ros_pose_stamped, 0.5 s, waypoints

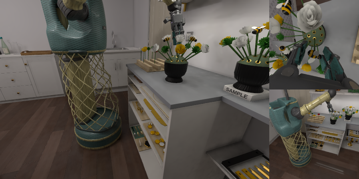R 810 -214 1124, 19 -38 -90, -13 90 -41, 53. Base. Camera 734 -1091 1146, -22 89 -40, 97 23 -1
pose: {position: {x: 0.8100, y: -0.2140, z: 1.1238}, orientation: {x: -0.082, y: 0.972, z: -0.202, w: 0.083}}
gripper: {position: 0.0525}
base: {forward: 0.0000, left: 0.0000, turn_left: 0.000}

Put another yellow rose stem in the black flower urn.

pose: {position: {x: 0.7788, y: -0.1701, z: 1.1638}, orientation: {x: -0.047, y: 0.979, z: -0.179, w: 0.083}}
base: {forward: 0.0006, left: 0.0000, turn_left: 0.000}
